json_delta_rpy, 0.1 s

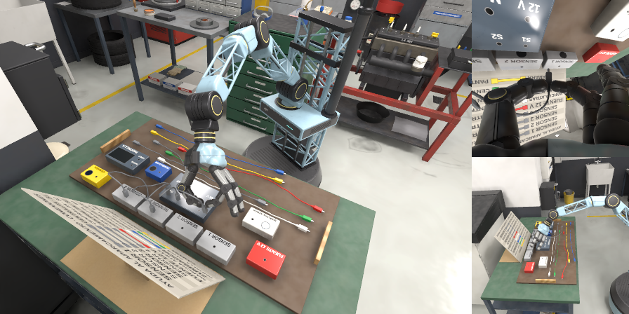R 889 504 112, 35 59 -72, -67 70 25, 5, tips 0 -17 158, 30 94 176, 0 11 160, -30 94 176. Base. Camera 1082 889 704, -44 -58 -68, -83 56 5

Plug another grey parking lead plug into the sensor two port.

{"arm": {"position": {"x": 17.5, "y": -3.5, "z": -4.9}, "rotation": {"roll": -2.0, "pitch": -3.0, "yaw": 1.9}, "grip": 0.00}}
